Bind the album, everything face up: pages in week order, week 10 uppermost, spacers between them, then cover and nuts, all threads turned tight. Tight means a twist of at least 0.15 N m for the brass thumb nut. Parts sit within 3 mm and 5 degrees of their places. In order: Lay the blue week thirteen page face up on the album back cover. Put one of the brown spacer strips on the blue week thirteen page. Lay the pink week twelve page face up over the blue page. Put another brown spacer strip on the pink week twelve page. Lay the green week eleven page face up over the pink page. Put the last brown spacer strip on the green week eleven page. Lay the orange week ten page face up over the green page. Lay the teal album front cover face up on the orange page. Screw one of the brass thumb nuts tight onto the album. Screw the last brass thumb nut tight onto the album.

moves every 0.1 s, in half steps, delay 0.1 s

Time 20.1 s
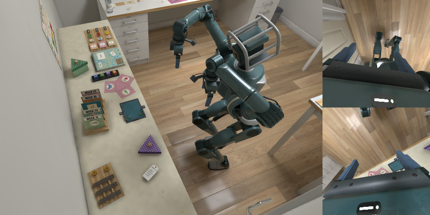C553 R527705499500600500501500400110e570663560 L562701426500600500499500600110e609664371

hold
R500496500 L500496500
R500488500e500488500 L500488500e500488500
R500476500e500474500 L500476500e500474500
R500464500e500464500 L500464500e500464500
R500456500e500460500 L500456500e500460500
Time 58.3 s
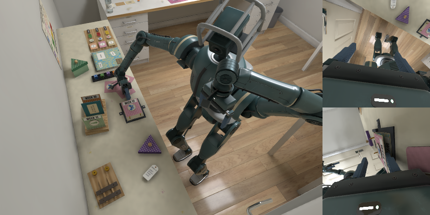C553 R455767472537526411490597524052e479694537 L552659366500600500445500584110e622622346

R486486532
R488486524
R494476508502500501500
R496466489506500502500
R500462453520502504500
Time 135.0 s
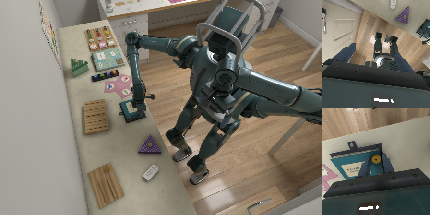C553 R473770448500600500559500420033e465683515 L552659366500600500445500583110e622622346

R500500500500432500500
R500500500500476500500
hold
hold
R500500500500500500467
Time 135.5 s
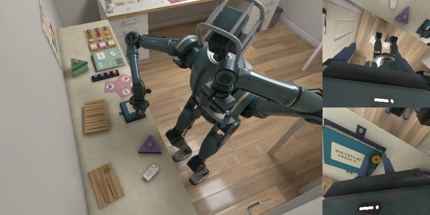C553 R473770448500600500587500451033e465683515 L552659366500600500445500583110e622622346

hold
hold
hold
R500500500500508500500
R500500500500550500500
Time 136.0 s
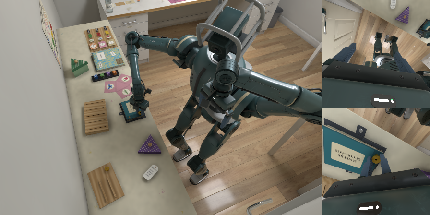C553 R473770448500600500587500450023e465683515 L552659366500600500445500583110e622622346

R500500500500596500500e502506501
R500502500500614500500
R500502500500618500500
R500502500500618500500e502510504
R500502500500618500500
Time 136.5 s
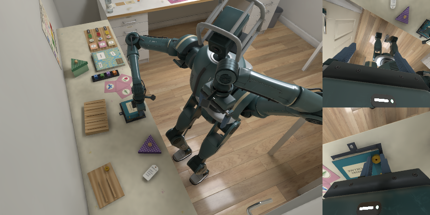C553 R473770448500600500512501401023e465685516 L552659366500600500445500583110e622621346

R500502500498618499500
R500502500498618499500e503510503
R500502500498618499500
R500502500500618500500
R500502500500618500500
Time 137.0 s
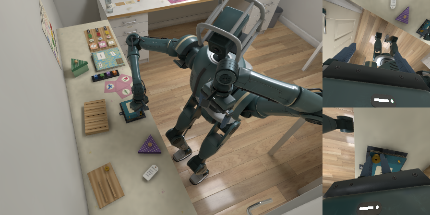C553 R473770448500600500416500446023e466688518 L552659366500600500445500583110e622622346

R500502500498620499500e502504501
R498502499498620499500
R498502499500618497500
R498502499500618497500
R498502499500618500500
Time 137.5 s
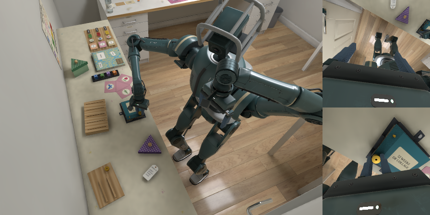C553 R473770448500600500415500552023e467691519 L552659366500600500445500583110e622622346

R498502499500618500500
R498500499500618500500e502506504
R498502499500618500500
R498502499500620500500
R497500500500618500500
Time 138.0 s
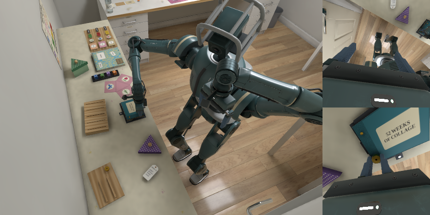C553 R473770448500600501510499599023e468694520 L552659366500600500445500583110e622622346

R497500500498618499500e503504503
R500500500498620499500
R500500500500610500500
R500500500500568500500
R500500500500524500500
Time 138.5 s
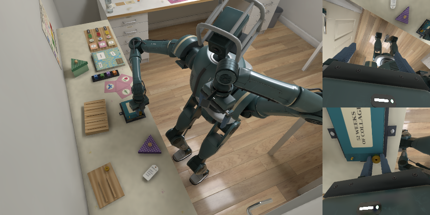C553 R473770448500600500591500541023e469696521 L552659366500600500445500583110e622622346

hold
hold
R500500500500500500510
hold
hold
